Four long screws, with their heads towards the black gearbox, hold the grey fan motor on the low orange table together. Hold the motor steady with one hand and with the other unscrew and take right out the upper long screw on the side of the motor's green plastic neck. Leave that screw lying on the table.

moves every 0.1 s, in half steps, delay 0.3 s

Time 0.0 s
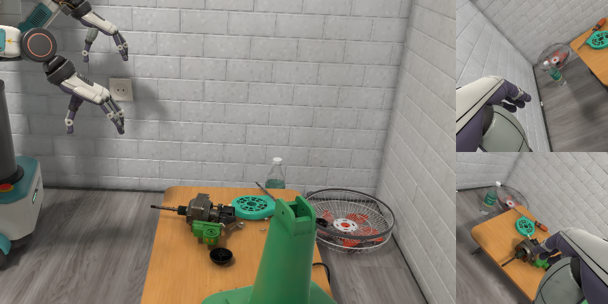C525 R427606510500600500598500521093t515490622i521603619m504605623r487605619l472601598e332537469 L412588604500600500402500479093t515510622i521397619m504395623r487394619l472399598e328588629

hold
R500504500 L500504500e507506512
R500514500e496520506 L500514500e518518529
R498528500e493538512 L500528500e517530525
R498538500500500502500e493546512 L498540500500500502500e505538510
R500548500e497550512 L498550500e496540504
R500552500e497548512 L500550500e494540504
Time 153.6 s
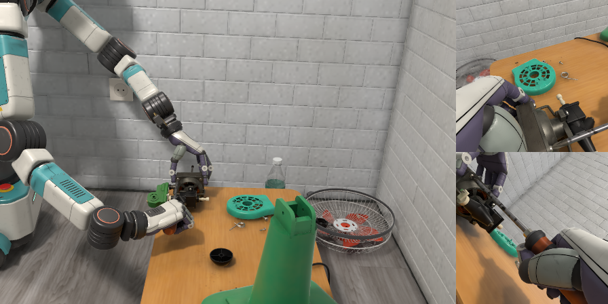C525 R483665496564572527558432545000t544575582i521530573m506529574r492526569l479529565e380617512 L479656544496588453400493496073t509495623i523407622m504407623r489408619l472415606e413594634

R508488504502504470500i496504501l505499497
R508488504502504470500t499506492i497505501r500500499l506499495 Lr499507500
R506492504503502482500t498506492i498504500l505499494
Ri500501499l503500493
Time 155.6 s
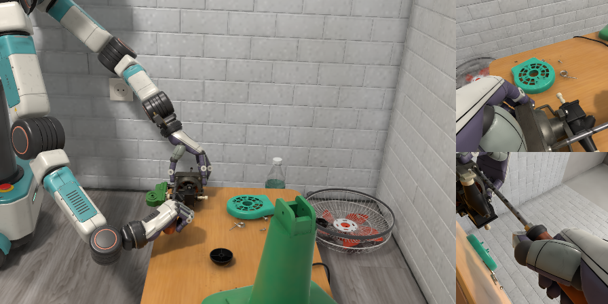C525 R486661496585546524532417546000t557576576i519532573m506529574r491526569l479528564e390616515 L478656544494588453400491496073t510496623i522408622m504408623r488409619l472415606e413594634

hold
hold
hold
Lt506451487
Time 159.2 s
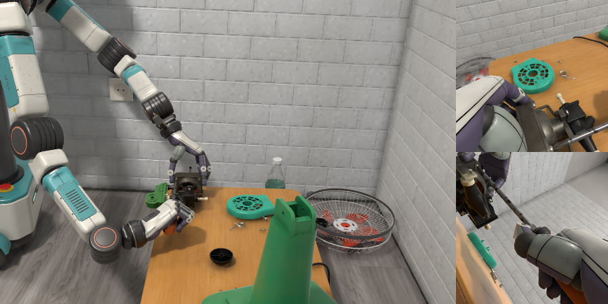C525 R486661496585547522533418548000t561579573i519532573m506529574r491526569l479528564e389617515 L478656543495588453400492496073t510496623i522409622m504408623r489410619l472415606e413594634

hold
hold
hold
hold
hold
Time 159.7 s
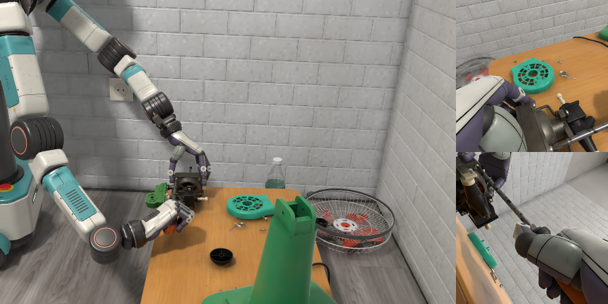C525 R486661496585547522533418548000t559579572i519532573m506529574r491526569l479528564e389617515 L478656543495588453400492496073t510496623i523409622m504408623r489410619l472415606e413594634

hold
hold
hold
hold
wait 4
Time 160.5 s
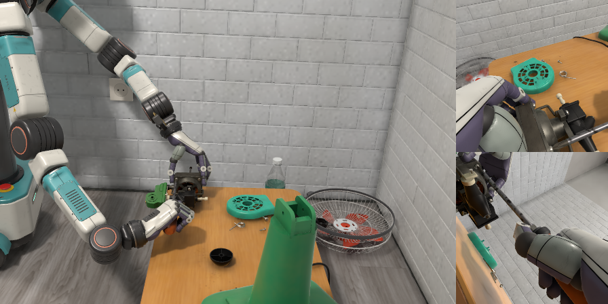C525 R486661496585547522533418548000t560579572i519532573m506529574r491526569l479528564e389617515 L478656543495588453400492496073t510496623i523409622m504408623r489410619l472415606e413594634

hold
R496498504504498504500
R494498504502500508500
R492500504501502510500
R492500504501502510500r501500499
R494500504502502508500r501501499
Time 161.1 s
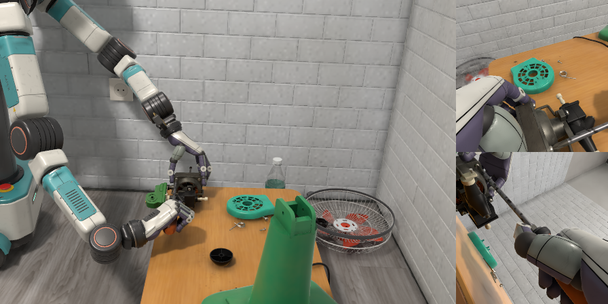C525 R486662495585548521534420549000t560579572i519532573m506529574r491526569l479528564e387617516 L478656543495588453400492496073t510496623i523409622m504408623r489410619l472415606e413594634

R494500504501502510500r501501498l500500499
R494504504503500520500l499500499e470502492
R494506506504500528500t491505495r500500497l499500498
R492508506504500532500
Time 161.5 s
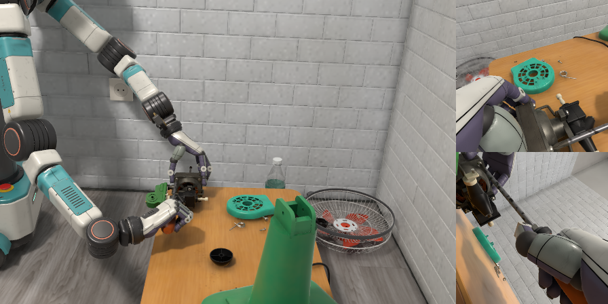C525 R485662495583553517539423550000t558580571i519532573m506529574r492526569l479528565e383619517 L478656544495588453400492496073t510496623i523408622m504408623r489410619l472415606e413594634

R490508505504500534500t491505494r499499497l500500498
R490506503504500534500
R490506505506500534500
R490506505506500536500
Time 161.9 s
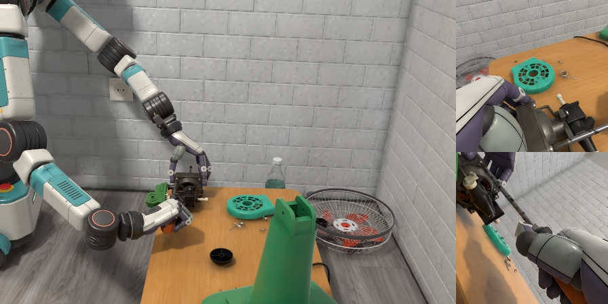C525 R483665495572567516553431550000t557580570i519532573m506529574r492527568l478528564e377619515 L478656544494588453400491496073t510496623i523408622m504408623r489410619l472415606e413594634

R490504505506500536500r501500500l502499499
R488502503504502536500
R488502503504502534500r502500500l503498498
R494498504507502522500l503498496
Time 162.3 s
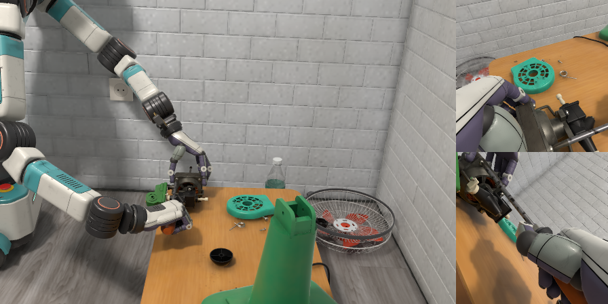C525 R481668495554583515568446550000t557581570i519532573m506529574r491526568l478529565e373617509 L478656544494588453400491496073t510496623i523408622m504408623r489410619l472415606e413594634

Rr501499498l502498494
Rr499499497l501498493
hold
hold
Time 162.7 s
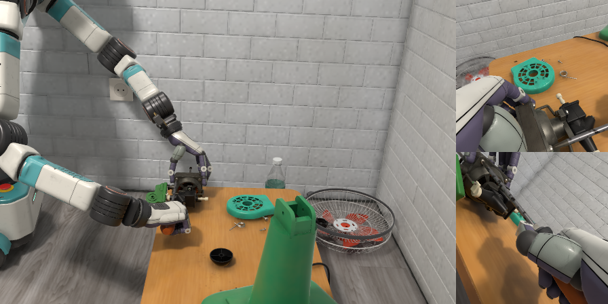C525 R478669495537592515577461550000t558581570i519532573m506529574r493526569l480528566e372613503 L478656544494588453400491496073t510496623i523408622m504408623r489410619l472415606e413594634

hold
Li497533499m501515499
hold
hold
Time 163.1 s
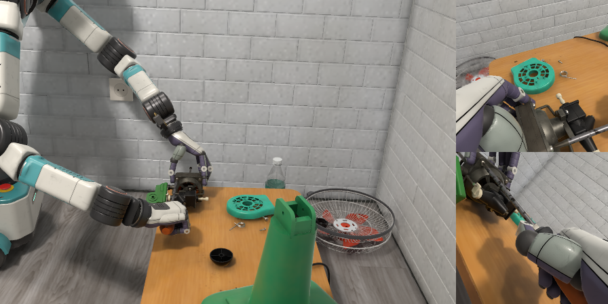C525 R478669495536592515577461550000t558581570i519532573m506529574r492525568l480527564e372613502 L479656544494588453400491496073t510496623i523408622m504408623r489410619l472415606e413594633

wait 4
Lt502451487
hold
hold
hold
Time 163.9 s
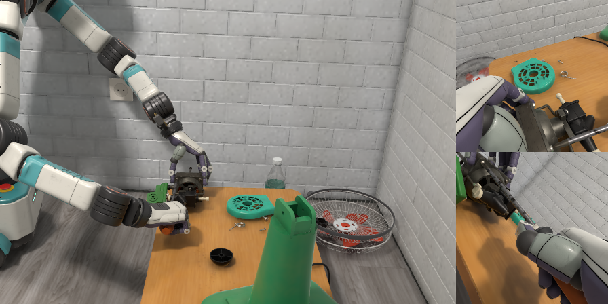C525 R478669495536592515577461550000t557581570i519532573m506529574r492525568l480527564e372613502 L479656544495588453400491496073t510496623i522408622m504408623r489410619l472415606e413594633

hold
hold
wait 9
R506492504502502494500
R508492502501500484500
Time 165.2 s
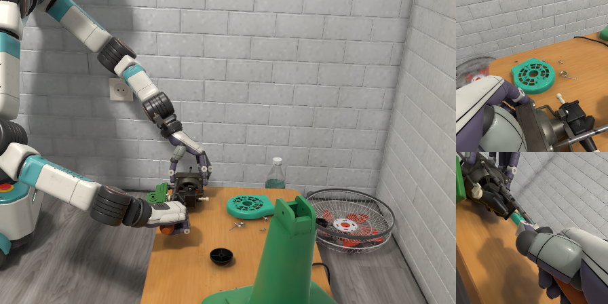C525 R478669495536592515577461550000t558581570i519532573m506529574r492525568l480527564e372613502 L479656544495588453400491496073t510496623i522408622m504408623r489410619l472415606e413594633

R508492500501500480500
R508494500499500482500r500501501l499502501 Lt502452487r500508501
R504494500501502488500r499502501l498503501
R502496502r499503500l498504501
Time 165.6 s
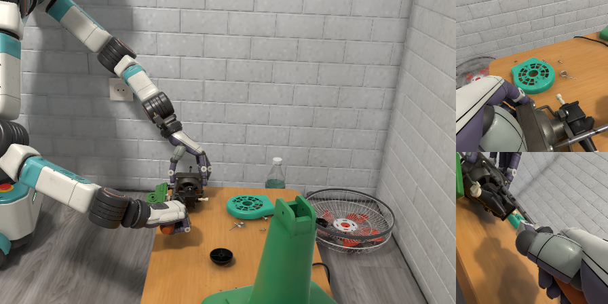C525 R479669495544589514573455552000t558581570i519532573m506529574r492525568l480526564e372614504 L479656543494588453400491496073t510496623i522408622m504408623r489410619l472415606e413594633

Rl498503499 Lr499507500
Rr499502497l500501498
Rr500500495l501499497
Rt491502499i500498505m500500509r500500508l500499505
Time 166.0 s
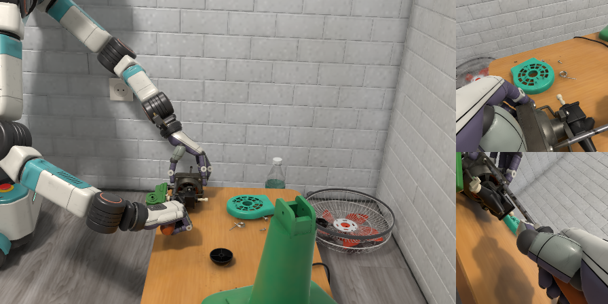C525 R480668494551585513570450552000t557581569i519532573m506529574r491527570l478530566e372616507 L478656543495588453400492496073t509496623i522408622m504408623r489410619l472415606e413594633

Rt490501501m500500508r500502510l499500506
Ri500499505m500500508r500504512l499502508
Ri500499505m500500504r500501508l499501507
R500498500502500502500i500500506r500499502l500500505
Ri500500505r500498498l500499502
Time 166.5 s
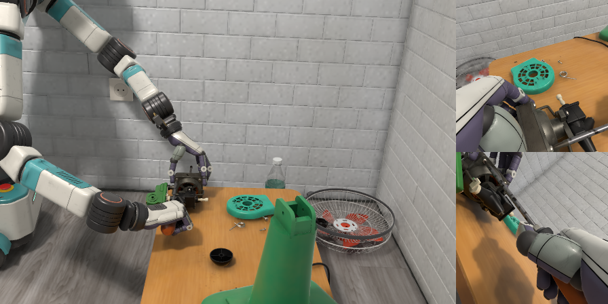C525 R480668495551585513570450552000t554581571i519530577m506529581r491528576l477530568e372616507 L479656543495588453400492496073t510496623i522408622m504408623r489410619l472415606e413594633

Ri500500505
Rt495502499i500500505
Ri500499503
Ri500499499
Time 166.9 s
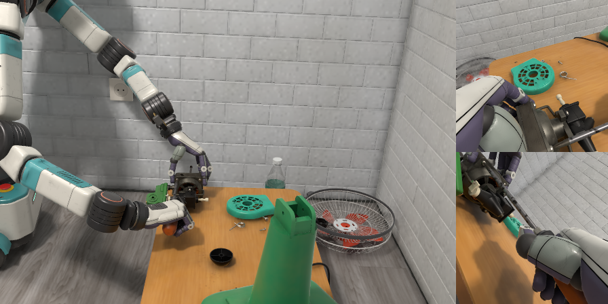C525 R480668495550585514570450551000t551580572i519530584m506529585r491529582l477531575e372616507 L479656543495588453400492495073t510496623i522408622m504408623r489410619l472415606e413594633

hold
hold
hold
hold
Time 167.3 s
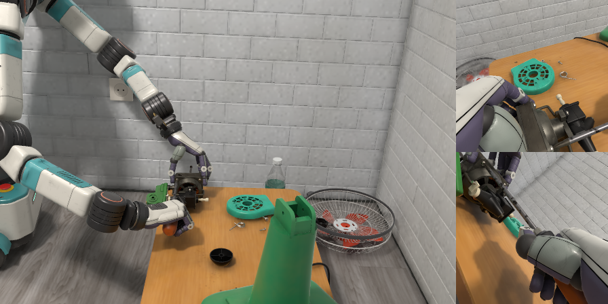C525 R480668495550585514570450551000t551580572i519529587m506529585r491528580l477530575e372616507 L479656543495588453400492495073t510496623i522408622m504408623r489410619l472415606e413594633

R502496500501500490500
R506494502501500480500
R506494504499500480500i500501496
R504496504499500484500t497500500
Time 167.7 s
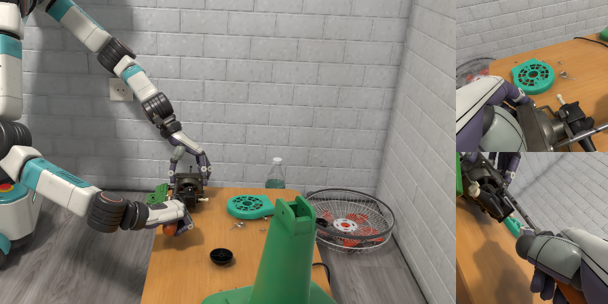C525 R480668495550585514570450551000t551581573i519529586m506529585r491528580l477530575e372616507 L479656543495588453400492495073t510496623i522408622m504408623r489410619l472415606e413594633

R502498504501500490500t498500501i500501496
R502500502i500500499
Rt498500501i500500501
hold
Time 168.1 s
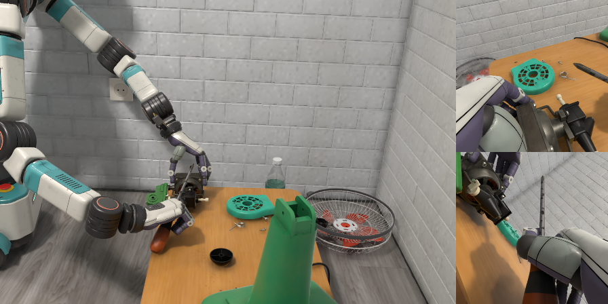C525 R482666496562577514562440551000t546582571i519530583m506529585r491528580l477530575e374618512 L479656543495588453400492495073t510496623i522408622m504408623r489410619l472415606e413594633

Rt498500501
hold
Rt499500501i500500501
R500498500504502498500
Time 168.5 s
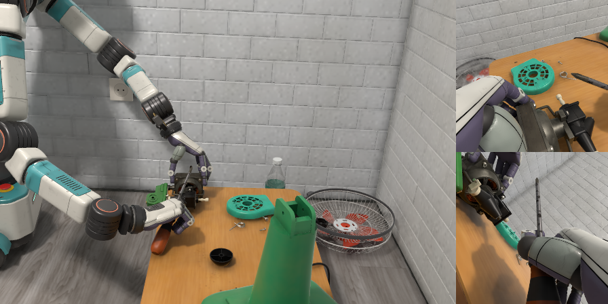C525 R482666496563576514561440551000t545581573i519530583m506529585r491528580l477530575e374618512 L479656543495588453400492495073t510496623i522408622m504408623r489410619l472415606e413594633

R500500500510504499500
R498500500516506501500
R498498500520506501500
R498500500522508499500 Li499533499m500515499
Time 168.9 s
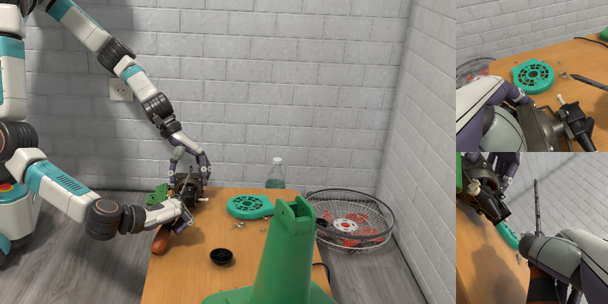C525 R482666496563576515561439550000t544581574i519530584m506529585r491528580l477530575e374618513 L479656543495588453400492495073t510496623i522408622m504408623r489410619l472415606e413594633

R498500502522508499500
R498498500524508501500t500500499
R500498500524508501500
R500500502522508499500
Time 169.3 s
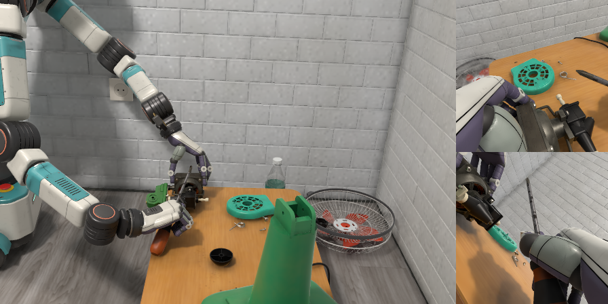C525 R482666496564573522563433538000t544581574i519530584m506529585r491528580l477530575e375619514 L479656543495588453400492495073t510496623i522408622m504408623r489410619l472415606e413594633

R498500500522508499500
R498498500520506501500
R498498500516506501500
R500498500510504501500
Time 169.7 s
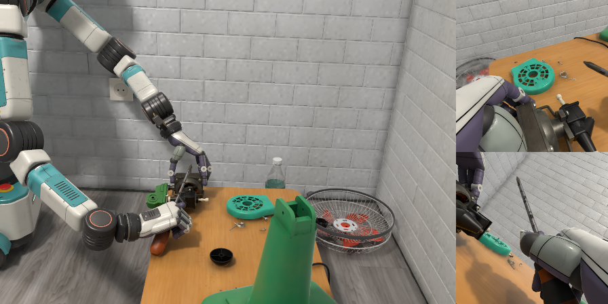C525 R482666496566569531565428522000t545581574i519530584m506529585r491528580l477530575e376620516 L479656543495588453400492495073t510496623i523408622m504408623r489410619l472415606e413594633

hold
hold
R500500500t499500500
hold
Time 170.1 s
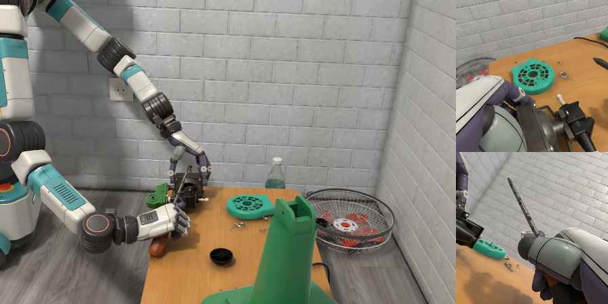C525 R481665497567565536566426510000t544581573i519530584m506529585r491528580l477530575e377620518 L479656543495588453400492495073t510496623i523408622m504408623r489410619l472415606e413594633

hold
R500500500502502500500
R498500500506502502500
R498502502508502504500
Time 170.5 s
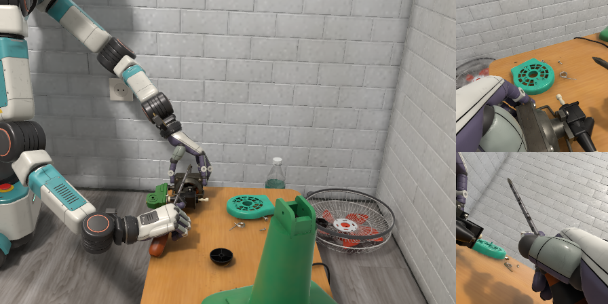C525 R481666497567565536566426510000t544581574i519530584m506529585r491528580l477530575e377620518 L479656543495588453400492495073t510496623i523408622m504408623r489410619l472415606e413594633

R498502502510504505500
R498504504512504505500
R496504502512506505500
R496504502512506507500t501500500
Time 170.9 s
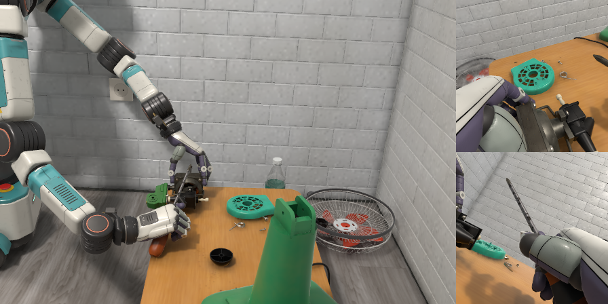C525 R481666497566565537568427506000t544581574i519530584m506529585r491528580l477530575e376620518 L479656543495588453400492495073t510496623i523408622m504408623r489410619l472415606e413594633

R498502502512504507500
R498504502510504505500e492498496
R498504500508504504500t499500500
Rt499500500
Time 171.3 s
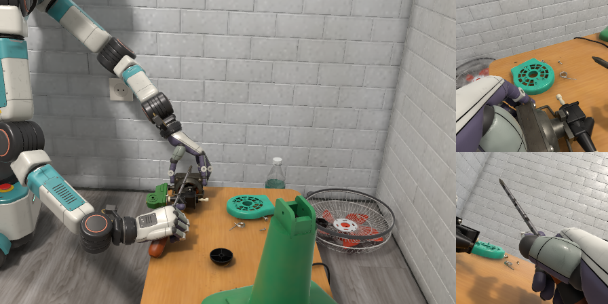C525 R481667497566564541571429497000t544581574i519530584m506529585r491528580l477530575e375621519 L479656543495588453400492495073t510496623i523408622m504408623r489410619l472415606e413594633

R500498500502502502500
hold
R500500502500500500500
R500500500
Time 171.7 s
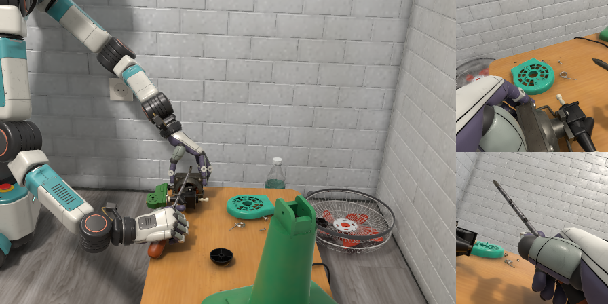C525 R480667498564563543573432491000t544581574i519530584m506529585r491528580l477530575e374621519 L479656543495588453400492495073t510496623i523408622m504408623r489410619l472415606e413594633

hold
hold
hold
hold
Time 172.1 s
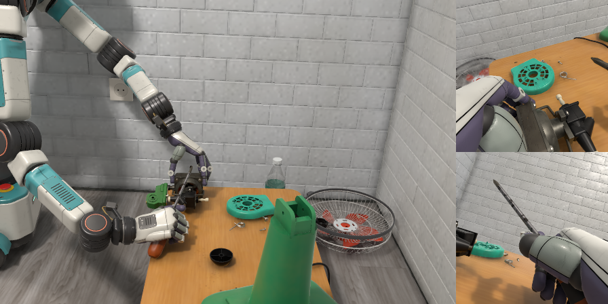C525 R480667498564564543573432491000t544581574i519530584m506529585r491528580l477530575e373621519 L479656543495588453400492495073t510496623i523408622m504408623r489410619l472415606e413594633

hold
hold
hold
hold
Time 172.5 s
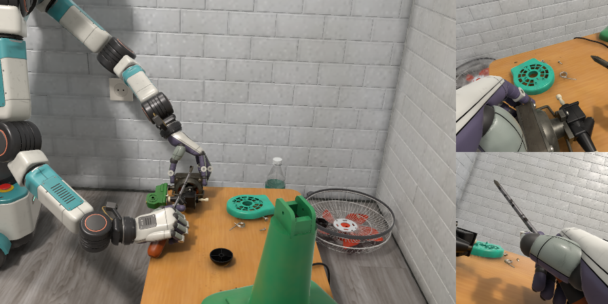C525 R480667498564564543573432491000t544581574i519530584m506529585r491528580l477530575e373621519 L479656543495588453400492495073t510496623i523408622m504408623r489410619l472415606e413594633

hold
hold
Ri500501495m500500493r500498492l502497494
Rm500499492r500498489l502497491
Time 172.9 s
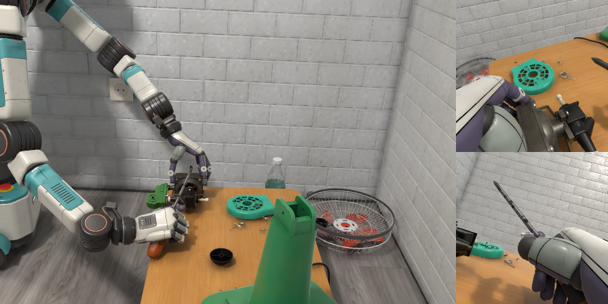C525 R480667498564564543573432491000t544581574i519530584m506529585r491528580l477530575e373621519 L479656543495588453400492495073t510496623i523408622m504408623r489410619l472415606e413594633

Ri500501495m500500492r500498490l502498492
Ri500501495m500500495l501500494
Ri500501495
hold
hold
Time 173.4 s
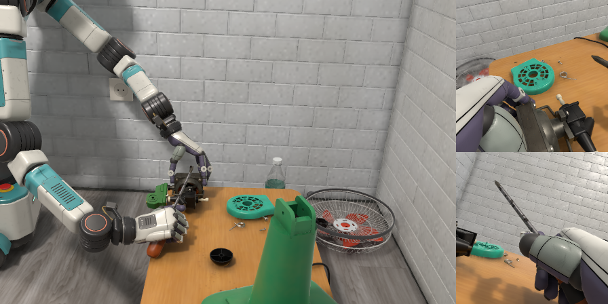C525 R480667498564564543573432491000t544581574i519531579m506528577r491526570l479527567e373621519 L479656543495588453400492495073t510496623i523408622m504408623r489410619l472415606e413594633

hold
Lt503452487r498508501
hold
hold
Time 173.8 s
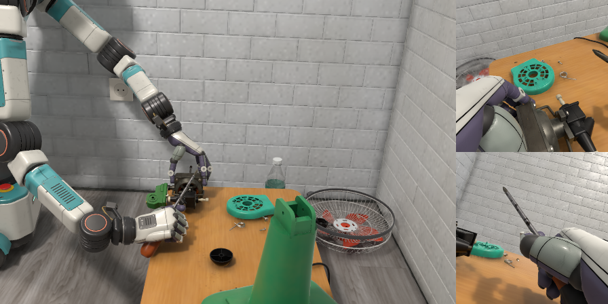C525 R480667498564564543573432491000t544581574i519532574m506528575r491526569l479528564e373621519 L479656543495588453400492495073t510496623i523408622m504408623r489410619l472415606e413594633

Lr499507500
hold
hold
hold
